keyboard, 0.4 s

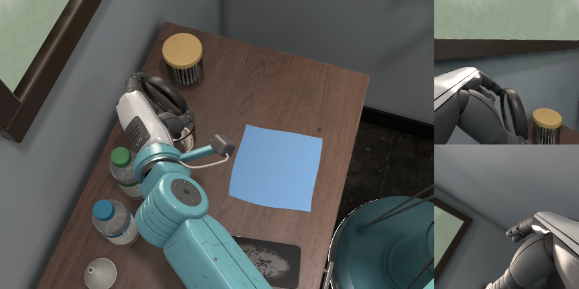R 442 487 605, -99 3 -11, -10 28 95, 96, tips 15 -12 123, 21 106 124, 4 106 125. L -97 585 340, 21 67 72, 77 34 -54, 52, tips 15 -1 124, 16 -93 125, 6 -44 65. Camera 763, -2 91 40, 100 2 0

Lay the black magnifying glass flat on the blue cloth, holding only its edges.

L> d4 r80 s2 e1 j2 x15 middle 0 -1 0
